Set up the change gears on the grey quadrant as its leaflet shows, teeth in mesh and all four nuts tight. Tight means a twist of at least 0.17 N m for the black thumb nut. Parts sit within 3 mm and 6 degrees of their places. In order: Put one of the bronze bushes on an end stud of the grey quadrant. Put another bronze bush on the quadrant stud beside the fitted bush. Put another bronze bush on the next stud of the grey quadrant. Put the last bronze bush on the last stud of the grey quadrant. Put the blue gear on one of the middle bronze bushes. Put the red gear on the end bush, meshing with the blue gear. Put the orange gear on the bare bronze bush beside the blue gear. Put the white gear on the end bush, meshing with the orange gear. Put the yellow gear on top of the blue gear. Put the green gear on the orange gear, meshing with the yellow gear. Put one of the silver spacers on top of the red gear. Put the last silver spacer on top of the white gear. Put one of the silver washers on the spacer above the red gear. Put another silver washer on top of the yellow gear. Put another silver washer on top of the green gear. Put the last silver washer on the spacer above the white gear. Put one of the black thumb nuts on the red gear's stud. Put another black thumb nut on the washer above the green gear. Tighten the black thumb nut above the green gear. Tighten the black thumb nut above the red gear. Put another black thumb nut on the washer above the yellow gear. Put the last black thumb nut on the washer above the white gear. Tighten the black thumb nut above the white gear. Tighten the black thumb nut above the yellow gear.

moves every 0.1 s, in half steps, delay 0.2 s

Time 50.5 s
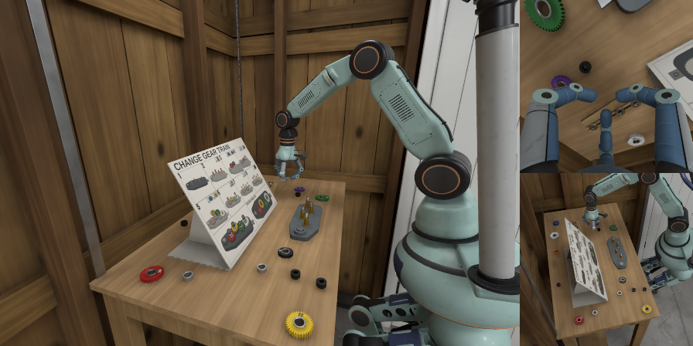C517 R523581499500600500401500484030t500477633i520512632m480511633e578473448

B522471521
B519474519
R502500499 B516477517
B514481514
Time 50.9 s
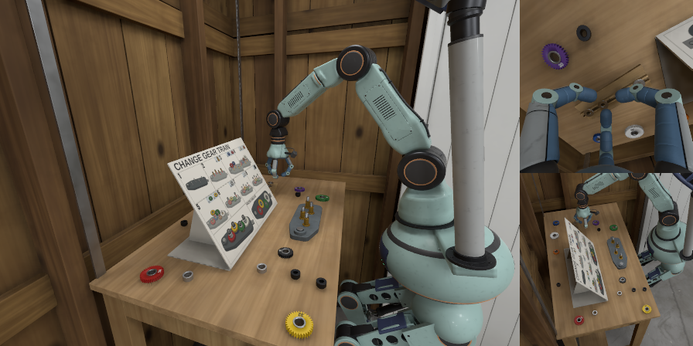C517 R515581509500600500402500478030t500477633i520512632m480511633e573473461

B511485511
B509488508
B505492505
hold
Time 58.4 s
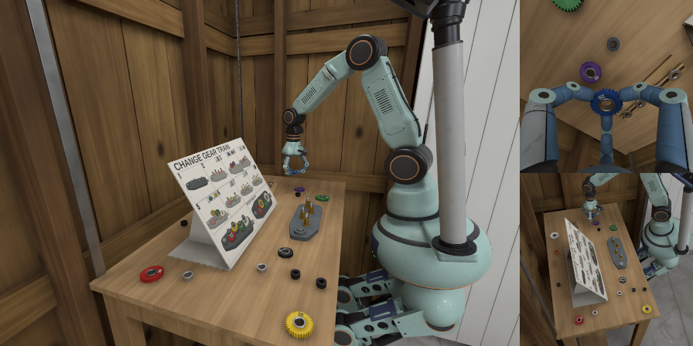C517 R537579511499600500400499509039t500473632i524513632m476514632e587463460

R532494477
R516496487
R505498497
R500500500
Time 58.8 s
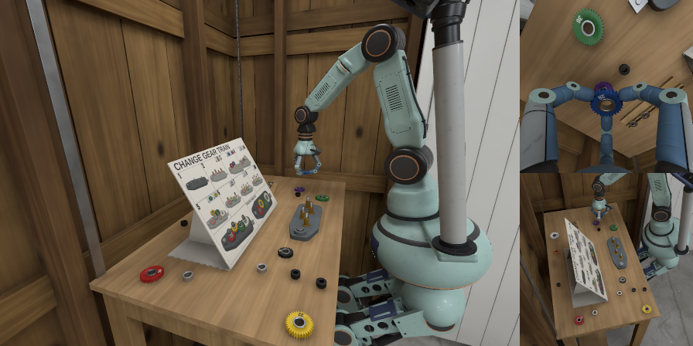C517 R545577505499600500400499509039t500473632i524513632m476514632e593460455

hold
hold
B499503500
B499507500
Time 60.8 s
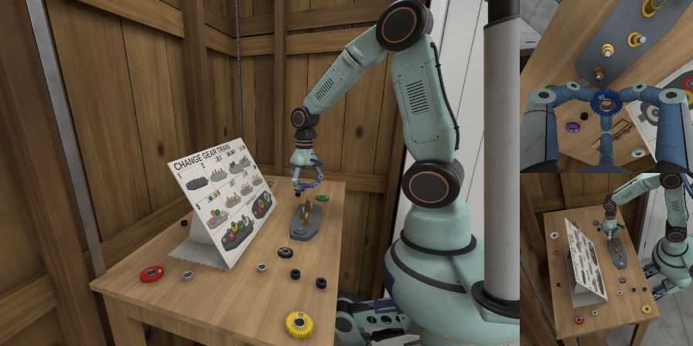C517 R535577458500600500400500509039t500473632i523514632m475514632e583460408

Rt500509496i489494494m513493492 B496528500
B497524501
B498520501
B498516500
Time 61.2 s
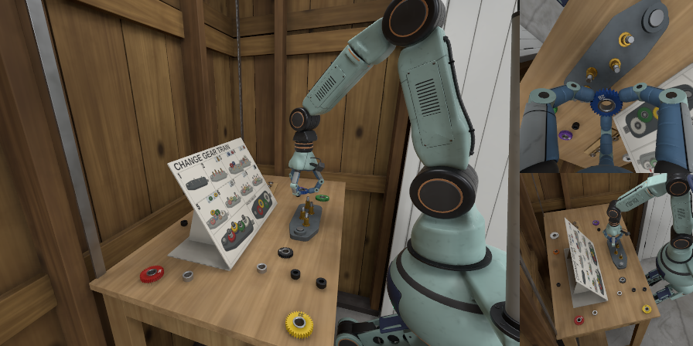C517 R533577445500600500400500509039t500473632i523514632m476514632e580460396

B498511500
B499507500
hold
hold
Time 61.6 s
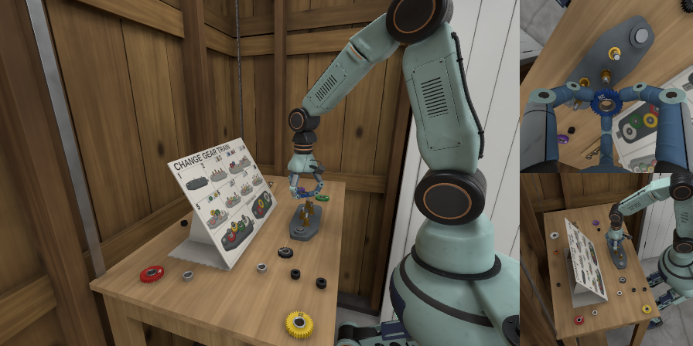C517 R532577440500600500400500509039t500473632i523514632m476514631e579460391

hold
hold
hold
hold
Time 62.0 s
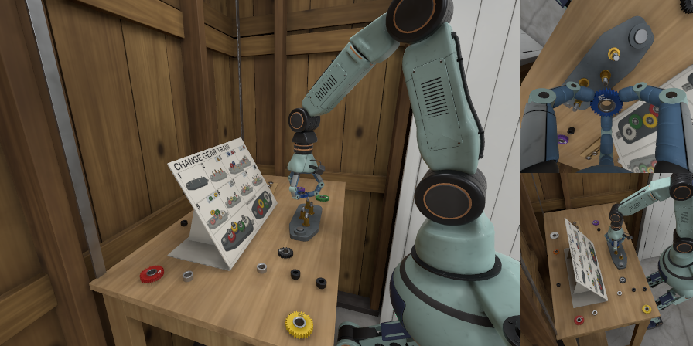C517 R531577440500600500400500509039t500473632i523514632m476514631e579460391

R501500504
R502500506
R501500504
hold
hold
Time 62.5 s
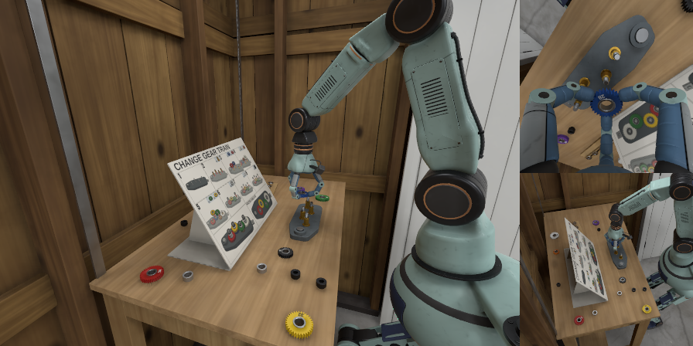C517 R532577441500600500400500509039t500473632i523514632m476514631e578460391

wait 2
R503512491
R508524483499502498500
R507540486498504497500
R503548493
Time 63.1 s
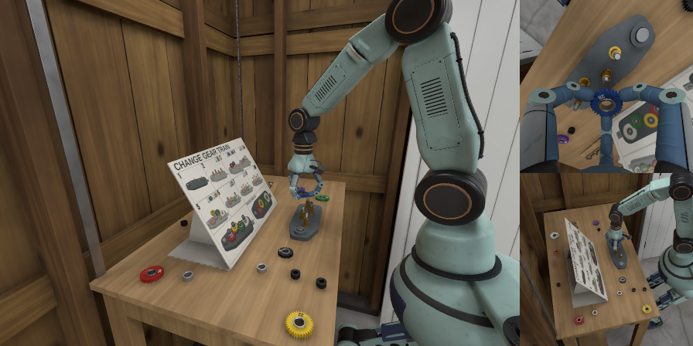C517 R532579440500600500400500509039t500473632i523514632m476514631e578460392

R502542496
R502530499
R500520500
R500516500
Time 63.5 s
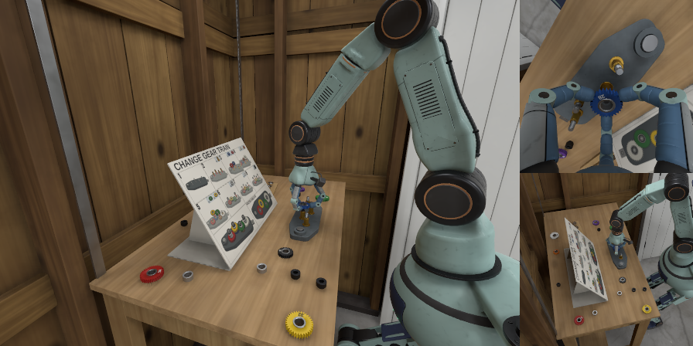C517 R533588438501600499401502511039t500473632i523514632m476514631e573463395

R500514500
R500514500
R500514500
R502514499
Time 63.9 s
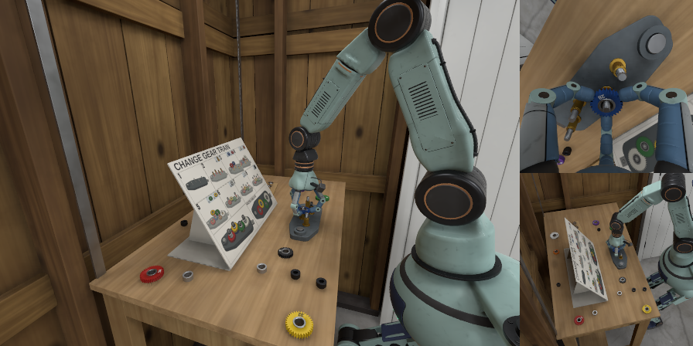C517 R533591438501600499401501511039t500473632i523514632m476514631e572464397

R500514500
R500512500
R500512500
R500512500
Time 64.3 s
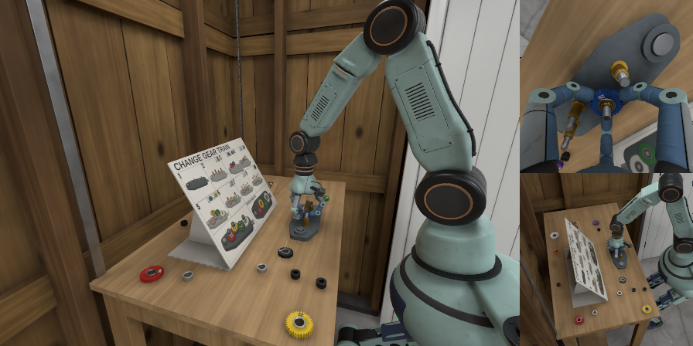C517 R533595438501600499401501511039t500473632i523514632m476514631e570465399

hold
Ri488495495m512493495
hold
hold
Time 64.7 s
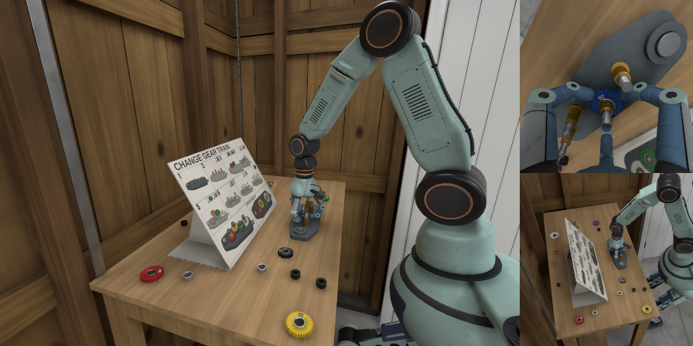C517 R533596438501600499401501511039t500473632i523514632m476514632e569465399

Rt500505498i494497498m507496497
Rt500499500i500499500m501500500
Rt500498500i502501500m499501500
Rt500497500m498501500
hold
Rt500499500
hold
R500496500
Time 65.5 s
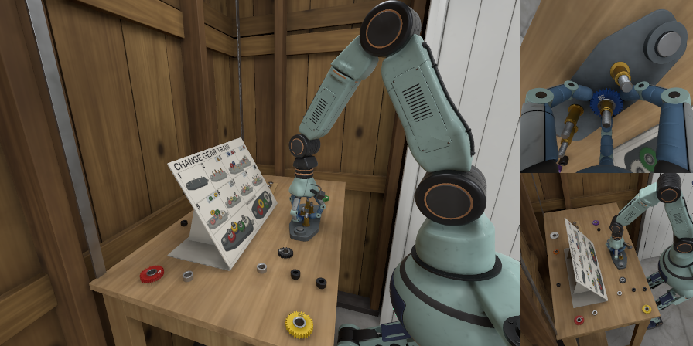C517 R533596438501600499401501511044t500470632i526515632m473516632e569465400

R500484500m501499500
R500468500
R499444498500498500500i501500500
R497418495500492500500t500499500i501501500
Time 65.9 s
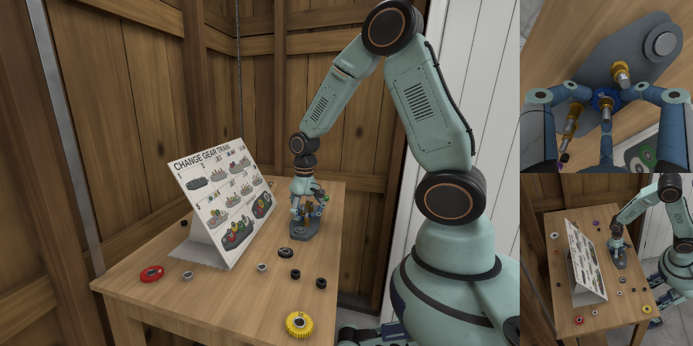C517 R533593438501600499401501511044t500470632i525515632m474515632e571464398

R486406483500488500500m499500500
R471412466500488500500m499501501
R455428446499486498500
R443452430497486499500i501500501
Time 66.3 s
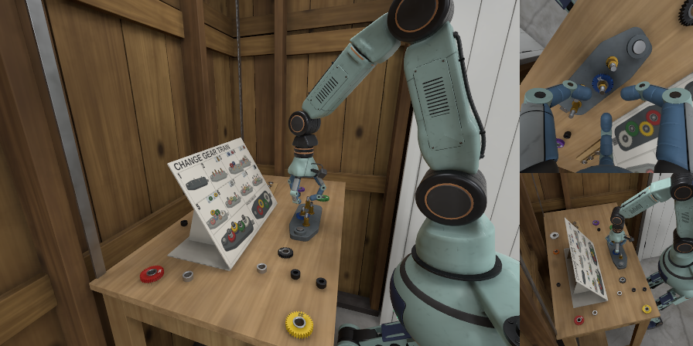C517 R530574434501600500400501504045t500469632i526515632m474515632e581459388

R434472421498486501500
R429488417498488501500
R428498415498488501500
R428500415498486501500
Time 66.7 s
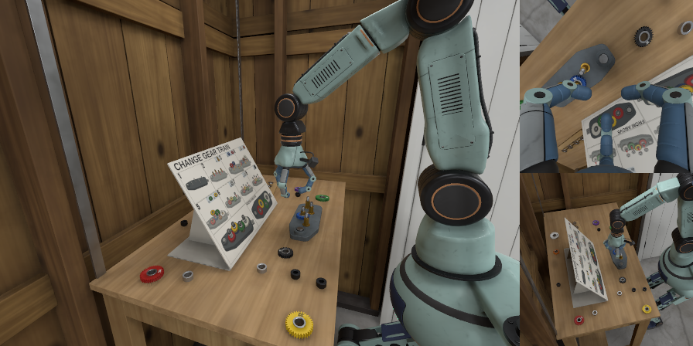C517 R518567421501600500400501495046t500469632i527516633m473516633e583458386

R430502414498486501500
R430502414498486501500
R430502414498486501500
R429504413498486501500
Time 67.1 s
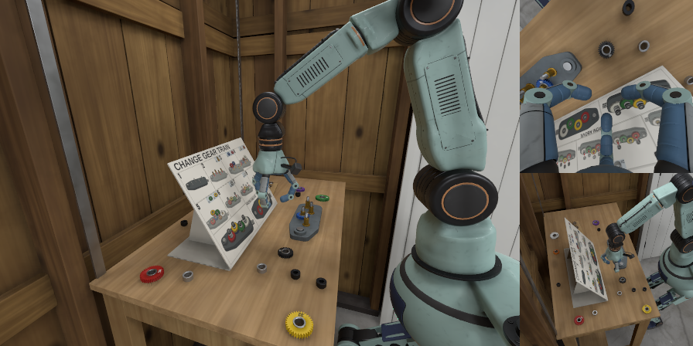C517 R501567400501600500401501484046t500469632i527516633m473516633e575461386

R429504413498488501500
R427502414497488502500
R428502415498486501500
R430504414498486501500
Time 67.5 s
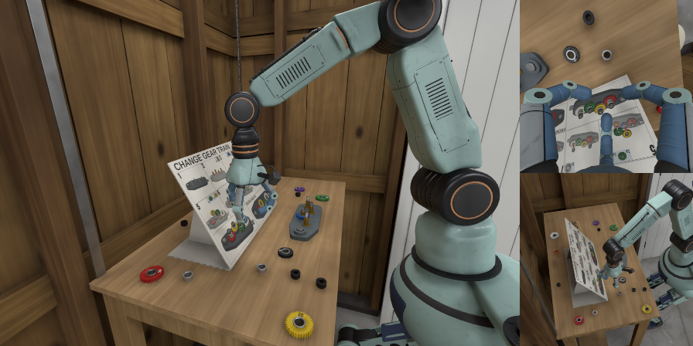C517 R485567382501600500403501474046t500469632i527516633m473516633e563465384

R427504414498486501500
R428502418498486501500
R425502422498486501500
R419502426499488503500
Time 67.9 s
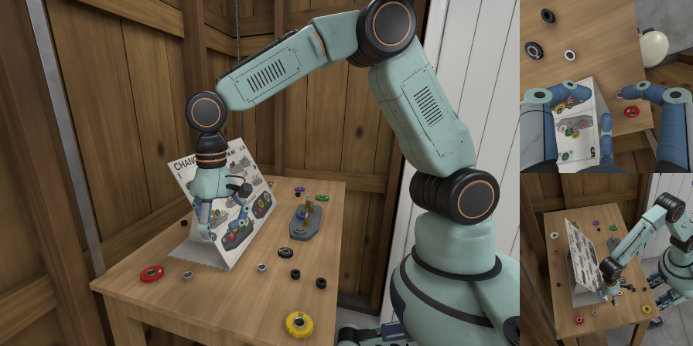C517 R470567364502600500407502464046t500469632i527516633m473516633e549473377

R409502445499488503500
R402502471498486501500
R405502512498486501500
R419504555499488503500
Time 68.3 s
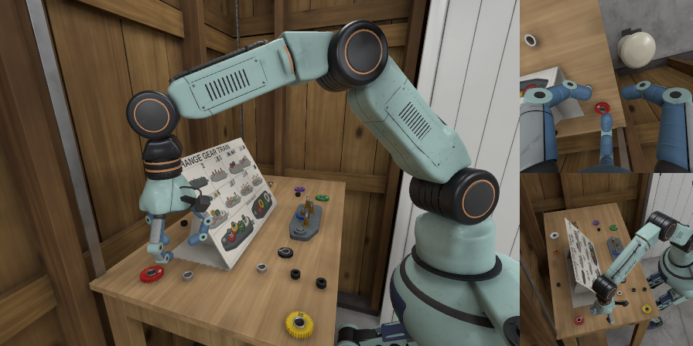C517 R451567352501600500411501455046t500469632i527516633m473516633e533487370

R434512581499488503500
R444528586499486503500
R455550574501486502500
R468574557501488502500
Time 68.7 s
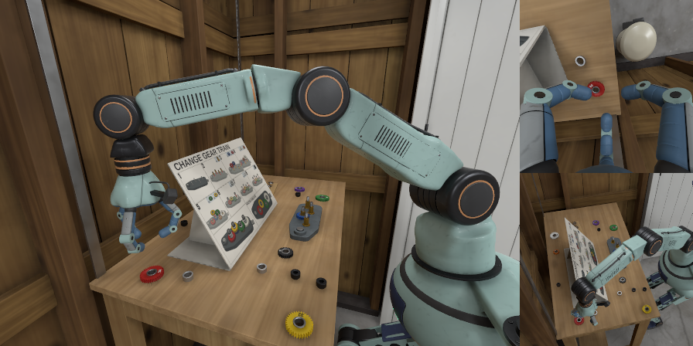C517 R436570366501600499415500447046t500469632i527516633m473516633e522503374

R481578534501488502500
R493564514501486502500
R498540504501490502500
R500518500
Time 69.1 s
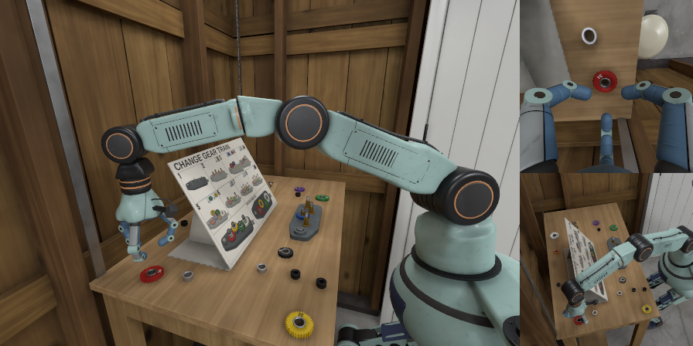C517 R431585375501600500421500438046t500469632i527516633m473516633e517512378

hold
hold
hold
Rt500510501i495497500m504497500
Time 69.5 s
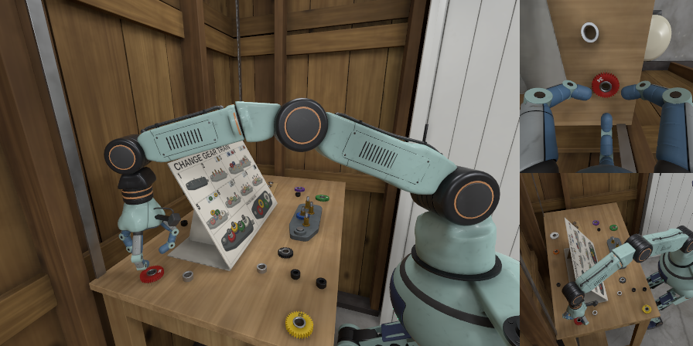C517 R431587375500600500422500437046t500469632i527516633m473516633e517512378

hold
Rt500506501m504497500
Rt500503500i495497500m505497500
Ri495498500
Rt500500499i498499499m502499499
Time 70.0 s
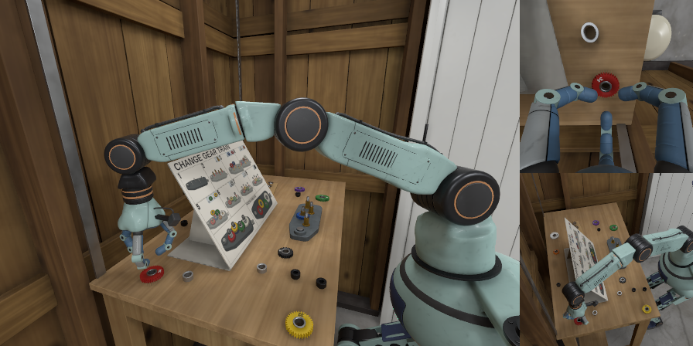C517 R431587375500600500422500437034t500478633i523513633m477513633e517512378

Rt500504497i493496496m507496496
Rt500500499i497498499m503498499
Rt500503498i494496497m506497497
Rt500497502i502501502m498501502
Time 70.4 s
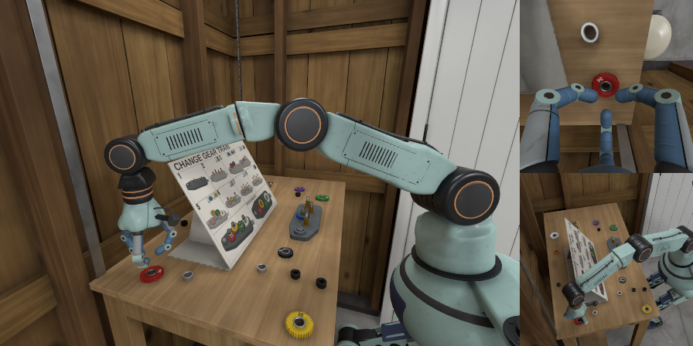C517 R431587375500600500422500437025t500480631i517510631m482510631e517512378

Rt500499502
hold
hold
R501518502
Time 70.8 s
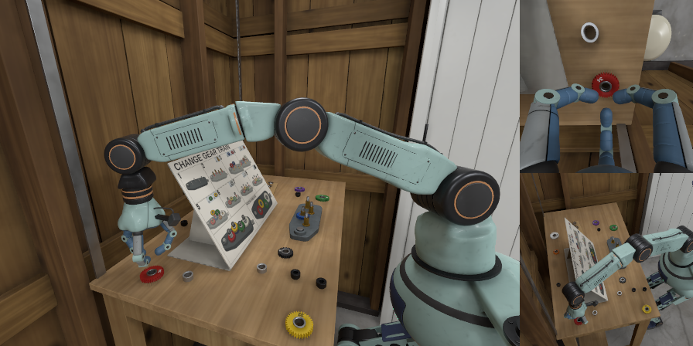C517 R431587375500600500422500437025t500479633i517510632m482510632e517512378

R501536502
R501546502
R501546502
R500536500
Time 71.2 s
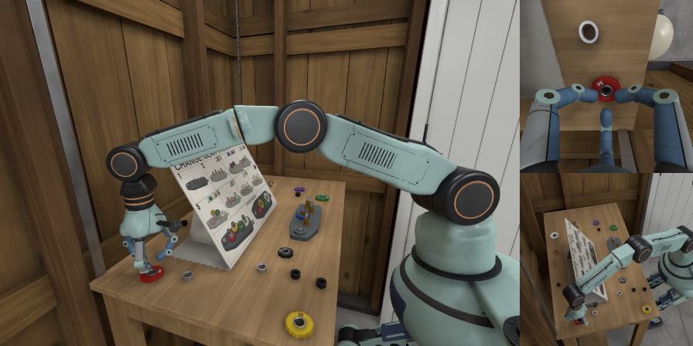C517 R431593375500600500422500437026t500479633i518510633m482510632e517513378

R500526500
R500512500
Rt500499500
hold
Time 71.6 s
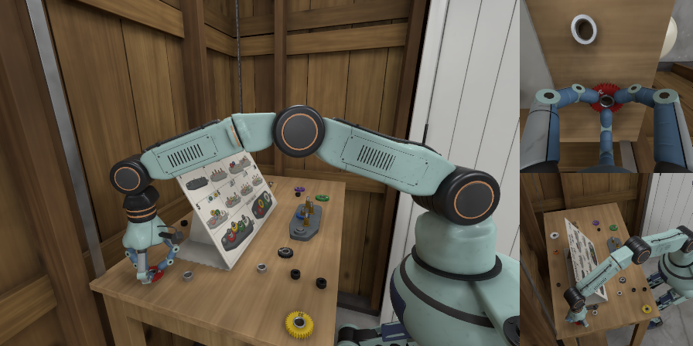C517 R431598375500600500422500437025t500480632i518510632m482510632e516515378

Rt500499501
Rt500504501i497498501m503498501
hold
Ri496498501m504498501
Ri499500501m500500501
Rt500503498i494497496m507496496
Rt500508495i488493491m513493491
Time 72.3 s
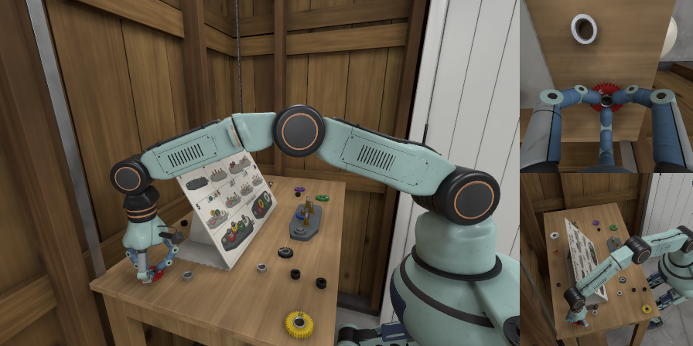C517 R431599375500600500422500437018t500484632i515508632m484509632e516515378

Rt500510493i485492488m516491488
Ri486492489m516492489
R502508499t500509494i486493490m515492490
Rt500508494i487493490m514492490
R502508499499498498500i487493491
Rt500508495m514492491
hold
R502506499t500508495i488494491m513493491
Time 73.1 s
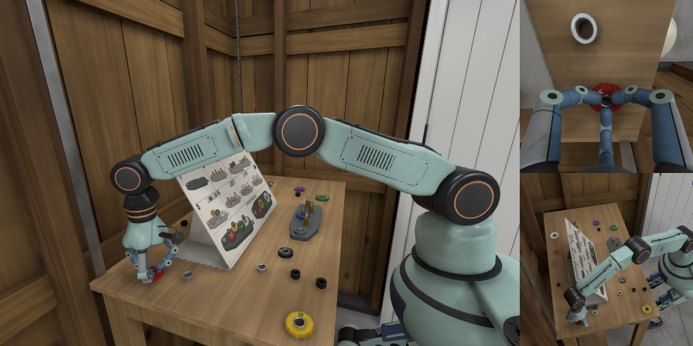C517 R431599375500600500423500437018t500484631i515508632m484509632e516515378

R502500499
R502490499
R502470499
R501452497t500504497i492496495m509495495
R505436492
